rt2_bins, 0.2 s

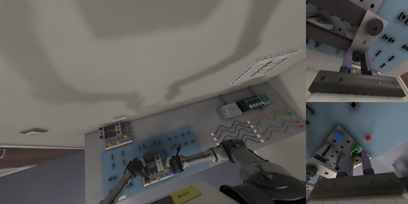R 104 -130 122, 0 0 -100, -54 -84 0, 23. L 164 103 145, -1 -1 -100, -23 97 0, 24. Base. Camera 218 -19 1011, 41 -13 -90, -30 -95 0

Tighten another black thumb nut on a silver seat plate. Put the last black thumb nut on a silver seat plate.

0 125 157 149 128 128 150 254 128 128 128 128 128 128 255 128 128 128
